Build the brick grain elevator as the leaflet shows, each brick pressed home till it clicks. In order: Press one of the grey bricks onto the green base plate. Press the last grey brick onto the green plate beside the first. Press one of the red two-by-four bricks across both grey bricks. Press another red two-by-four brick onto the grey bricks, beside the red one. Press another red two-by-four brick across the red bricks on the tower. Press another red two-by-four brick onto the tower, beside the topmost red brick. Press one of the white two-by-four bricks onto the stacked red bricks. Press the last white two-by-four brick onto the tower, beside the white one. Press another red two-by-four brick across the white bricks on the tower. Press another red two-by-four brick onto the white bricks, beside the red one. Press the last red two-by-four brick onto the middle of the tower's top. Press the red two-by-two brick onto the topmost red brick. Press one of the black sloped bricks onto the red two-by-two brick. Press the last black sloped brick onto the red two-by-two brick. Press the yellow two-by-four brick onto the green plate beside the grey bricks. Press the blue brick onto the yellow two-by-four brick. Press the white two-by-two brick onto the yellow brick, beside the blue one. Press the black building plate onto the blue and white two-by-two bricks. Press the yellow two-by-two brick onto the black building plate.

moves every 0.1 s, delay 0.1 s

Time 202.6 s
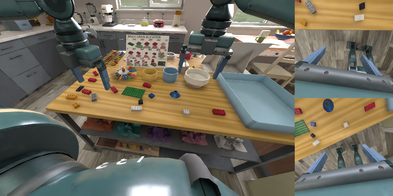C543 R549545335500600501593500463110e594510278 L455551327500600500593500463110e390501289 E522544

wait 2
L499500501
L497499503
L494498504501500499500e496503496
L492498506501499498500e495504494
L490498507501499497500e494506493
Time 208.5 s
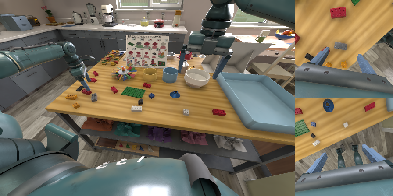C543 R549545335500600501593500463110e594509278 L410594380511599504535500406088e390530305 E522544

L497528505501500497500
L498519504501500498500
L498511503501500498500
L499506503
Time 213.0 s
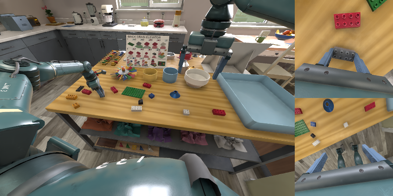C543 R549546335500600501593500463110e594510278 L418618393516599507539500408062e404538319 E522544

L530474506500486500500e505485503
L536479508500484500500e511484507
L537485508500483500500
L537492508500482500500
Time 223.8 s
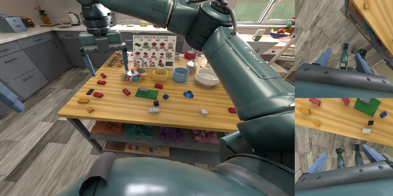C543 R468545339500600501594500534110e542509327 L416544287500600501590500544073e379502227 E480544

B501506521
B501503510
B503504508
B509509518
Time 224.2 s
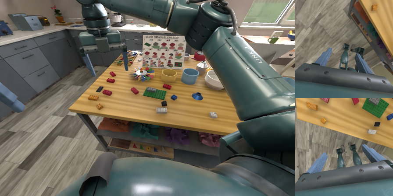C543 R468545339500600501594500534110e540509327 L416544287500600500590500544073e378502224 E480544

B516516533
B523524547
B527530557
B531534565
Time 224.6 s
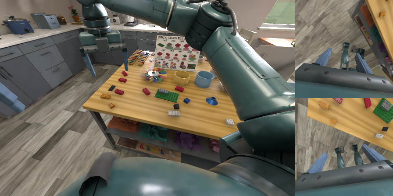C543 R468545339499600501594500534110e544509325 L416544287500600500590500544073e380502226 E480544

B532537570
B533538572
B533537571
B531534566
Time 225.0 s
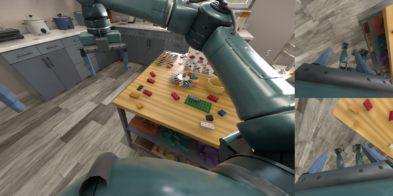C544 R468545339500600500594500534110e545509325 L416544287500600500590500544073e381502226 E480544

B528531560
B523526550
B518520539
B511512525
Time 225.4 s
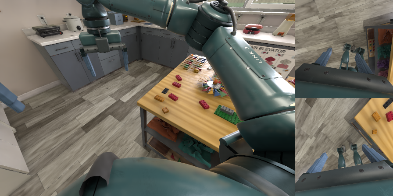C543 R468546339500600500594500534110e543509326 L416544287500600500590500544073e380502225 E480544

B505505512
B505503502
B511506499
B520512499
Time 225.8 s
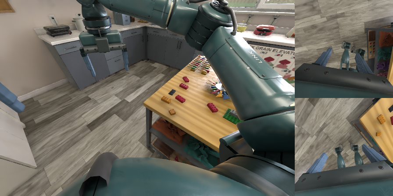C543 R468545339500600501594500534110e540509327 L416544287500600501590500544073e378502224 E480544

B529518500
B537524500
B544528499
B550531499
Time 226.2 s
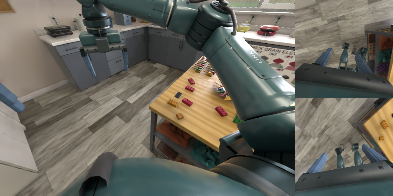C543 R468545339499600501594500534110e542509326 L416544287500600501590500544073e380502223 E480544

B554533499
B557535500
B559537499
B560537499
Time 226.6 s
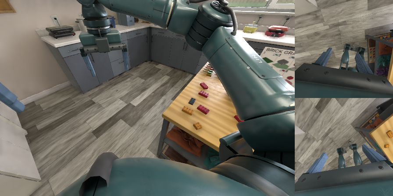C543 R468545339500600501594500534110e543509325 L416544287500600500590500544073e381502222 E480544

B559537499
B556535500
B552533500
B548530499
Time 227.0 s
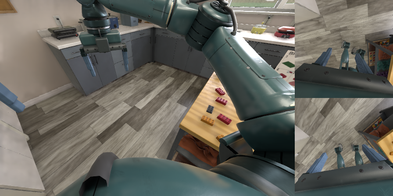C544 R468545339500600500594500534110e543509325 L416544287500600500590500544073e381502222 E480544

B542526499
B536522499
B528517500
B519512500
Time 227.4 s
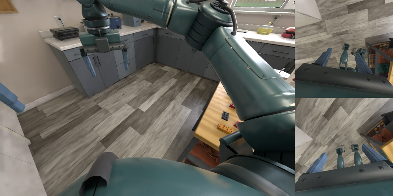C544 R468545339500600500594500534110e542509326 L416544287500600500590500544073e380502223 E480544

B510506500
B504502499
B504501495
B509503489
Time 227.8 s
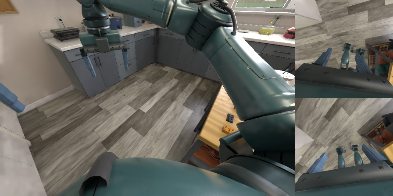C543 R468545339500600500594500534110e540509327 L416544287500600500590500544073e378502224 E480544

B516506483
B522508477
B527509472
B532510466
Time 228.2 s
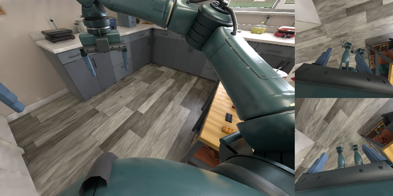C543 R468545339500600501594500534110e540509327 L416544287500600500590500544073e378502224 E480544

B537512461
B541513456
B546514451
B550516446
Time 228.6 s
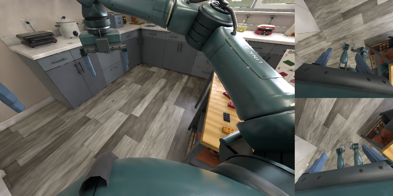C543 R468545339500600501594500534110e540509327 L416544287500600500590500544073e378502224 E480544

B554517442
B557517439
B561518435
B564519432
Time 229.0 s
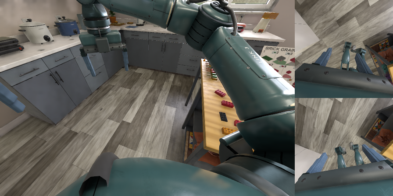C543 R468545339500600501594500534110e540509326 L416544287500600500590500544073e380502219 E480544

B567519429
B569520427
B570520425
B572521424
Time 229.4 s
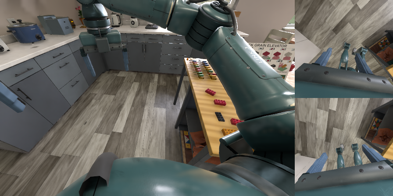C543 R468545339500600501594500534110e540509325 L416544287500600500590500544073e381502218 E480544

B573521423
B574521422
B574520422
B573520422
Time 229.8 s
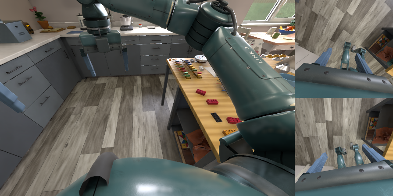C543 R468545339500600501594500534110e540509325 L416544287500600500590500544073e381502218 E480544

B572520423
B571521424
B569520426
B568520428
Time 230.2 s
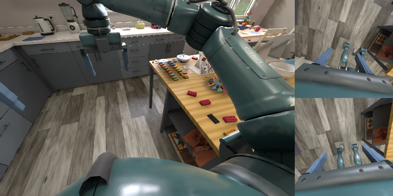C543 R468545339500600501594500534110e540509327 L416544287500600500590500544073e378502224 E480544

B566519431
B563518434
B559517437
B555517440
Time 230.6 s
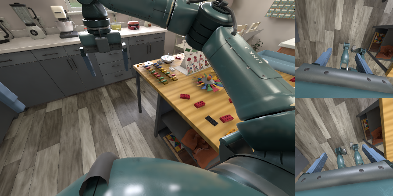C543 R468545339500600500594500534110e540509325 L416544287500600500590500544073e380502219 E480544

B551516444
B548515449
B543514454
B538512459
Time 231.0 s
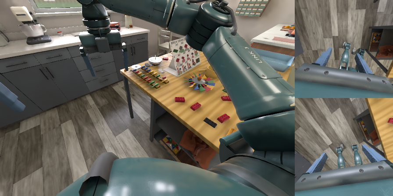C543 R468545339500600500594500534110e540509327 L416544287500600500590500544073e378502224 E480544

B534511464
B529510469
B524508474
B518506480
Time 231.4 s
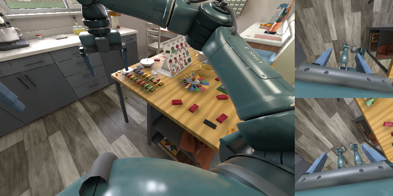C544 R468546339500600500594500534110e540509326 L416544287500600500590500544073e379502222 E480544

B513504486
B507503492
hold
hold
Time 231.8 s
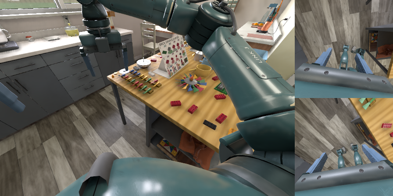C544 R468545339500600500594500534110e540509327 L416544287500600500590500544073e378502224 E480544

hold
hold
hold
hold
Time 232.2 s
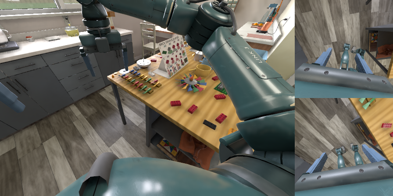C543 R468545339500600501594500534110e540509327 L416544287500600500590500544073e378502224 E480544

hold
B504499503
B513498510
B524497518
B536496526
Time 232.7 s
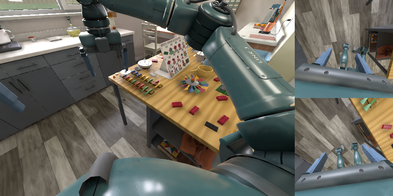C543 R468545339499600501594500534110e541509326 L416544287500600501590500544073e378502224 E480544

B545494532
B553493539
B560493544
B565493547
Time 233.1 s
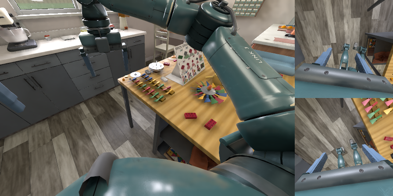C543 R468545339499600501594500534110e542509323 L416544287500600501590500544073e378502223 E480544

B568493549
B569493550
B568493550
B565493548
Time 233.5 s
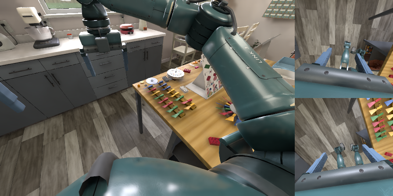C543 R468545339500600501594500534110e542509323 L416544287500600500590500544073e379502223 E480544

B560494544
B553494539
B546495534
B537496527
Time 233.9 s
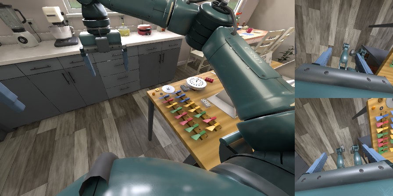C544 R468546339500600500594500534110e540509327 L416544287500600500590500544073e378502224 E480544

B526497520
B515498511
hold
hold
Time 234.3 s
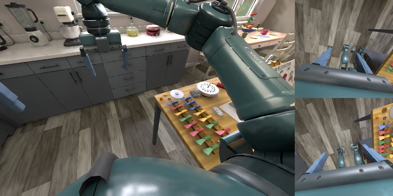C544 R468546339500600500594500534110e540509327 L416544287500600500590500544073e378502224 E480544

hold
hold
hold
hold
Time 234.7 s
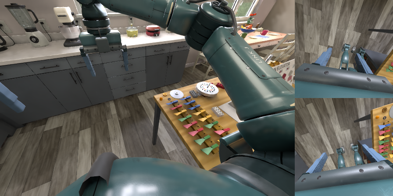C543 R468545339500600501594500534110e540509327 L416544287500600500590500544073e378502224 E480544

hold
R511500505500504500500
R522500510500509500500
R534502515500514500500
R540505518500517500478
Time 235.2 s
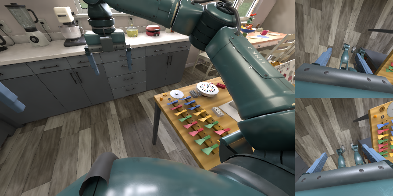C543 R473545341500600501596500528110e544510328 L416544287500600500590500544073e378502224 E480544

R544509519500518500500
R544514519500518500500e540506501
R544519519500518499500
R544522520499519499500
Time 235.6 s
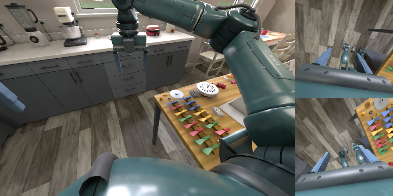C543 R490549349499600501600501503088e561512329 L416544287500600500590500544073e378502224 E480544

R544525520499519500500
R544526520500518500500
R544526519500518500500
R544526519500518500500e531512492
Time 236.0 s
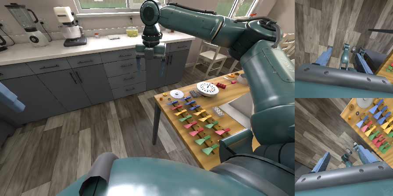C543 R509559357500600500597500476088e577519328 L416544287500600500590500544073e378502224 E480544

R544526519500518499500e529509490
R544526519500518499500
R544526519500518500500
R544527520500518500500
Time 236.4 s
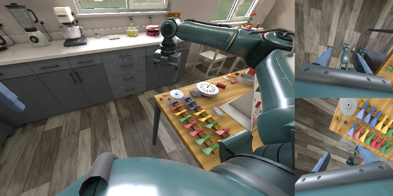C543 R527570365500600500587500451088e589524324 L416544287500600500590500544073e378502224 E480544

R544526519500518500500
R543526519501518499500
R544526519501518499500
R544526520500518500500e512507492
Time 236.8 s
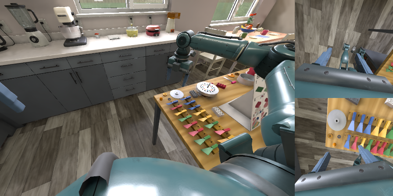C543 R546581373500600500571500430088e598530320 L416544287500600500590500544073e378502224 E480544

R544526520500518500500
R543526519500518500500
R544527519500518499500
R543526519501518500500
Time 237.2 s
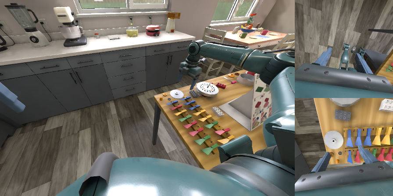C543 R565593381500600500550500413088e602533317 L416544287500600500590500544073e378502224 E480544

R540524518501517500500
R536521516500515500500
R526516512500511499500
R518511508500508499500
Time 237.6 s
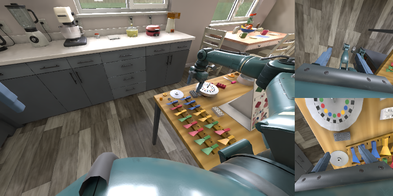C543 R582603389499600500527500404088e602538318 L416544287500600500590500544073e378502224 E480544

R511507505501505500500
R507504504501503500500
R504502502
hold
